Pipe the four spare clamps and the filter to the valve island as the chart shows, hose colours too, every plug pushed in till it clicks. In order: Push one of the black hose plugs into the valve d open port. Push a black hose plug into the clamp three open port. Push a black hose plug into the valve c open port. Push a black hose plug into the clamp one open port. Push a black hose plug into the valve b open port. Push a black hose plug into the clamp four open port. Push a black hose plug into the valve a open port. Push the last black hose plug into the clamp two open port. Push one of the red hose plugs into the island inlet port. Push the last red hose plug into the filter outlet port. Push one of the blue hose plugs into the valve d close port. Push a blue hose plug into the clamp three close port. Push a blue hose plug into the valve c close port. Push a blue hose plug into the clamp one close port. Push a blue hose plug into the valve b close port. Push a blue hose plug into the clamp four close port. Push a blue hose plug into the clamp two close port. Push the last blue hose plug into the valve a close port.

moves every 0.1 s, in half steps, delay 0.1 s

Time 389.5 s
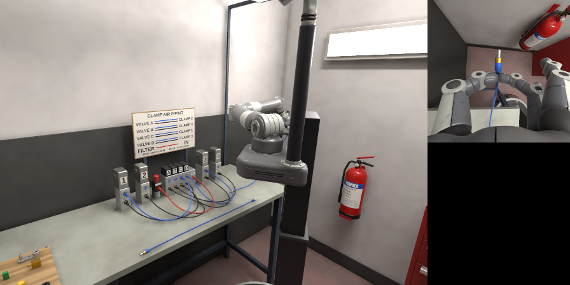C516 R642606700545586525565488425000t500487659i530594677m500508662r470594676e537558618

R480394500t500513492m500479486e494442493
R472394496500498500500t500515491m500476483e490440490
R469394490500498500500t500513492m500479486r500499500e490446490
R467396489500498500500t500515491m500476483r500500501
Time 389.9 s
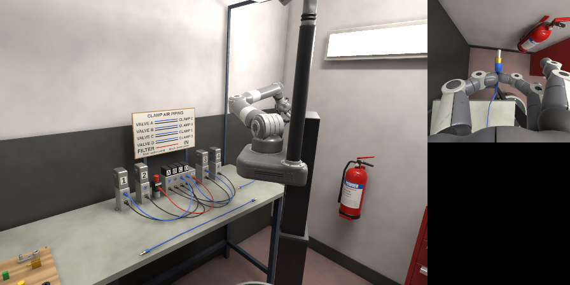C516 R636582699544586526566488426000t500487659i530594677m500508662r470594676e535546616

R463400489500496500500t500517489m500473480r500501500
R456400487500496500500t500519487m500470477
R450402484498496500500t500521485m500468473e483448479
R445406481498494500500t500522483m500465470e481452477
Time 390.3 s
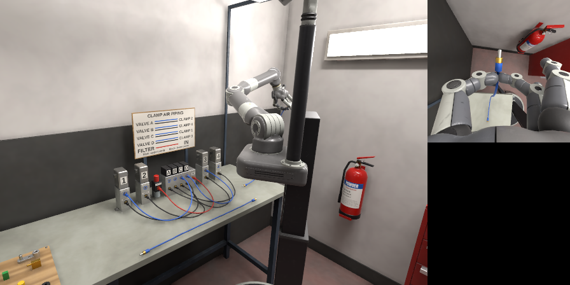C516 R626560696544586527568488428000t500487659i530594677m500508662r470595677e531533611

R441412480498494500500e476452474
R436414479500494500500e471452469
R431418476500492500500e468454466
R427422473498492502500e470456464
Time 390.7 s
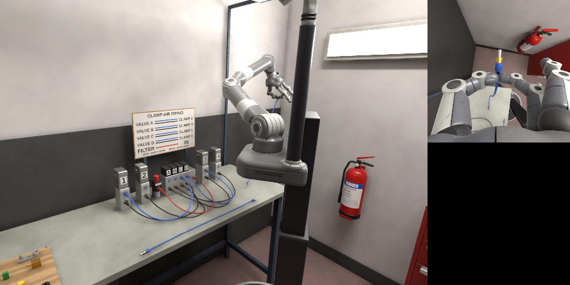C516 R612540692543585530572488432000t500487659i530594677m500507662r470595676e523523604

R423426474498492502500
R418434472498490500500
R418440472498490500500
R425446473498492500500
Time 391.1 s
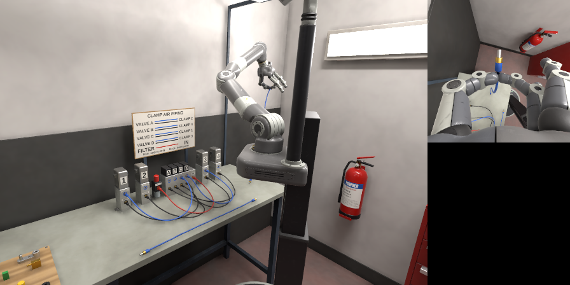C516 R594525685540586533577488437000t500487659i530594677m500507662r470595676e515514594

R436452477500492500500
R445462483498494500500
R456470487498496500500e490488484
R467476491498496502500
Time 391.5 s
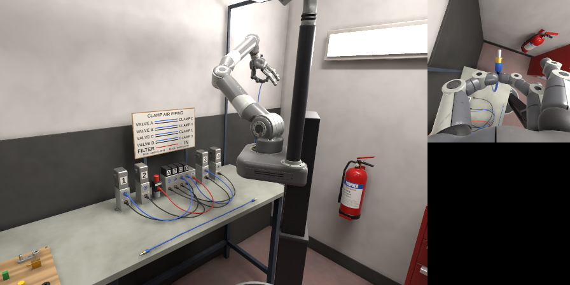C516 R582516681539586534580488441000t500487659i530594677m500507662r470595676e510510587

R483488496
R495496497500498500500t500520486i500499500m500469475r500498501
Rt500517489i500494502m500473480r500494502
Rt500514491i500493502m500478485
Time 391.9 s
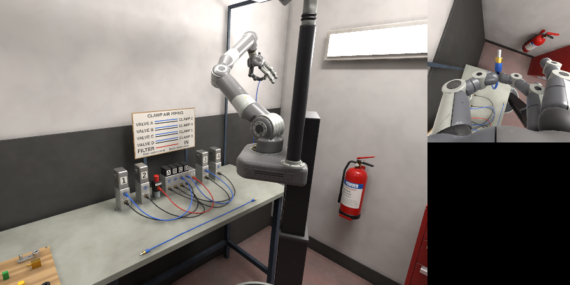C516 R580514680538586535581488442000t500487659i530592677m500507662r470593677e510509586

Rt500512492i500497501m500481487r500496501
Ri500502499m500480487r500501500
Ri500505499r500503499
R500500500i500505499r500504499
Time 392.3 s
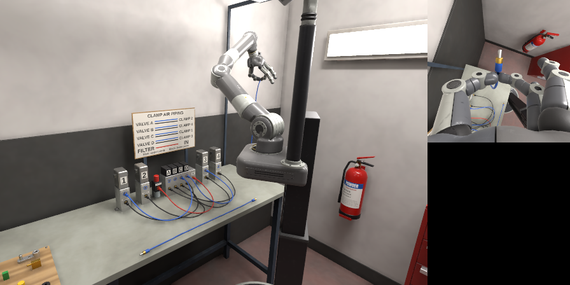C516 R580514680538586535581488442000t500487659i530591678m500508663r470591678e510509586

Ri500503499r500503499
hold
Ri500501499r500501499
hold
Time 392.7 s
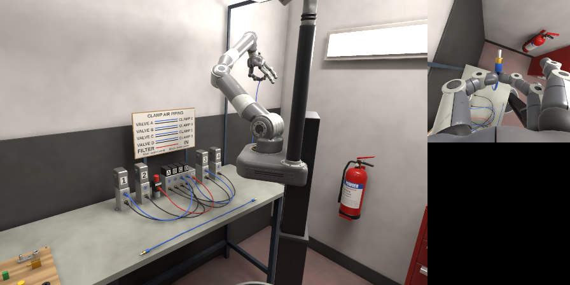C516 R580514680538586535581488442000t500487659i530593677m500508663r470594677e510509586

hold
hold
hold
hold
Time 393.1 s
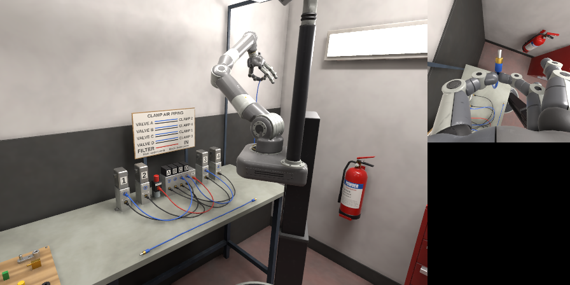C516 R580514680538586535581488442000t500487659i530594676m500508663r470594676e510509586

hold
hold
hold
hold
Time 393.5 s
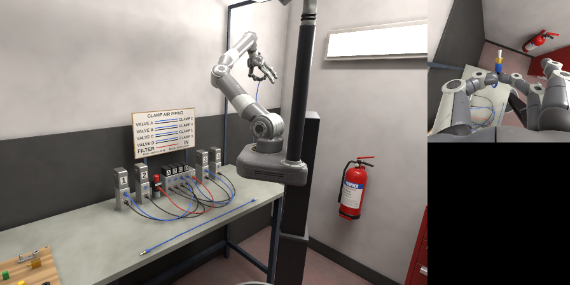C516 R580514680538586535581488442000t500487659i530594676m500508663r470594676e510509586

hold
hold
hold
hold
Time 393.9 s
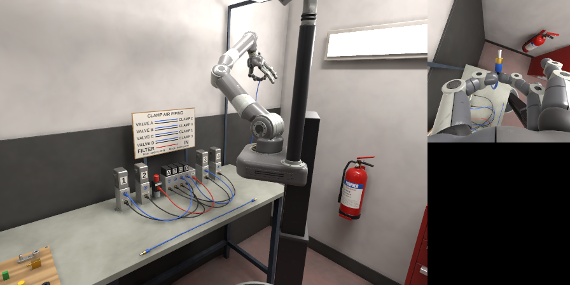C516 R580514680538586535581488442000t500487659i530594676m500508663r470594676e510509586

hold
hold
R485506489498492500500
R467512478498480500500
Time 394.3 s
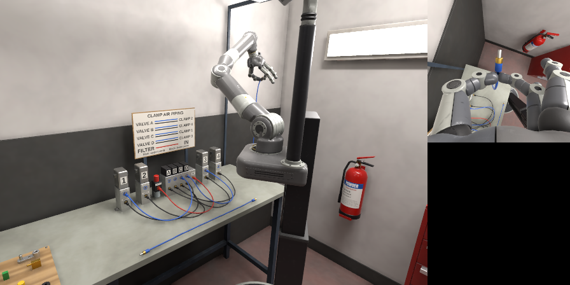C516 R579515680537586535582488444000t500487659i530594676m500508663r470594676e508509585

R446516467500470500500t500513491m500478485
R432522457500462500500t500516490m500475482
R421532447500456500500t500518488m500472479e440490412
R416540442498454500500t500519486m500470476e443492406
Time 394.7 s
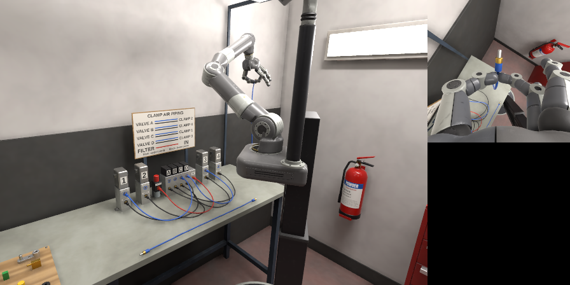C516 R564520671525586545595488470000t500487659i530594676m500507662r470594676e496506568

R413544439496458501500t500521484m500467472e453490404
R415546438496460501500t500523482m500465469e463492404
R417548438494464501500e468498407
R419550437494468499500e473502412
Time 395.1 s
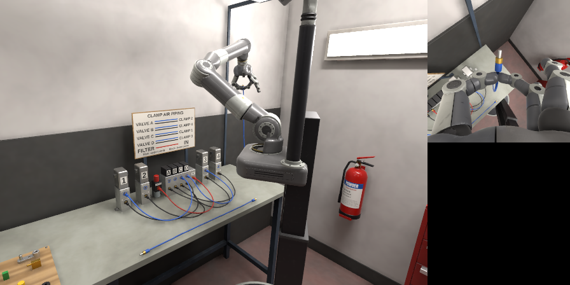C516 R544531657510587549599488501000t500487659i530594676m500507662r470594676e486506546

R419552437494470499500e475506413
R421554435492472500500e481510418
R423554435492474500500e483514420
R423556437494474499500e485518421
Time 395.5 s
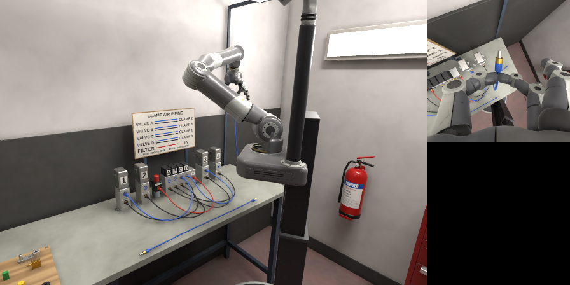C516 R526543642500588547596487524000t500487659i530594676m500507662r470594676e481509527

R425558436494476499500e488522423
R427562436494478499500m500465470
R427566438494480499500
R430566439494480499500
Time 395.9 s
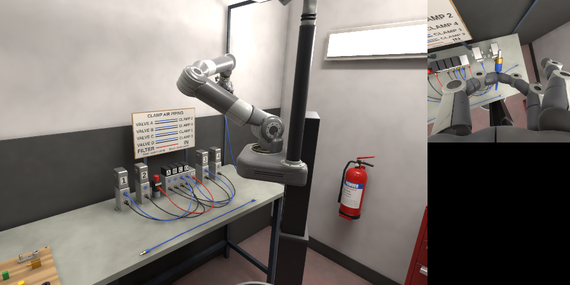C516 R509557628493590543590487541000t500487659i530594676m500507662r470594676e478516509

R434570440496482499500
R437574442496484499500
R437576442496486499500t500522484i500499500m500468473
R439578443496488501500t500523483m500465470e495564438
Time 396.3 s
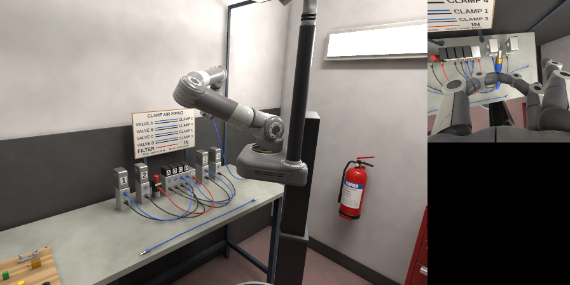C516 R494574615489591540584487552000t500487659i530594676m500507662r470594676e477527493

R443582445498488500500e498572441
R446584446498490500500t500523482i500501500e505568438
R448586448498492500500t500522484m500467473e510570441
R450590449500492500500t500523482m500465469e513582446
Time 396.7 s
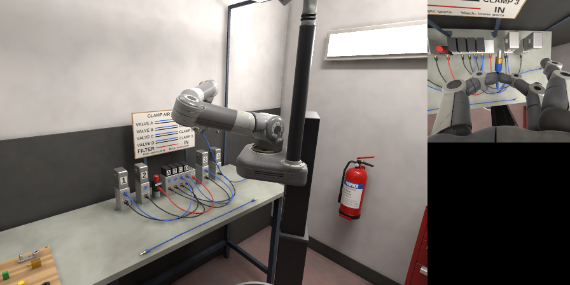C516 R482593602486591538580487559000t500487659i530594676m500507662r470594676e477544479

R451592451500494500500
R453592453500494500500
R455594454500494498500
R458596456501494496500
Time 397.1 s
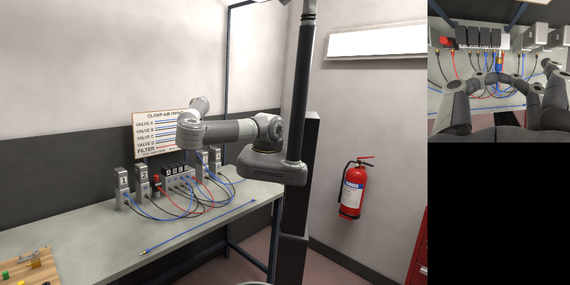C516 R471614592486591538577486562000t500487659i530595676m500507662r470594676e482564467

R463600459503494495500e542604458
R468604464505494493500e546600466
R474606473506496491500e541562471
R480608482508498488500e529518473
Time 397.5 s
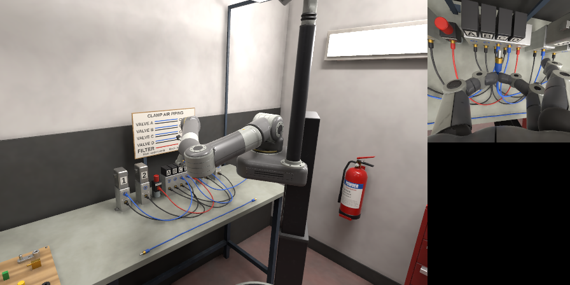C516 R464638584491591541574478564000t500487659i530595676m500507662r470594676e492583459

R478604492508498490500e512498487
R474594502507498492500e497502505
R474570514503498495500e481496518
R480544521
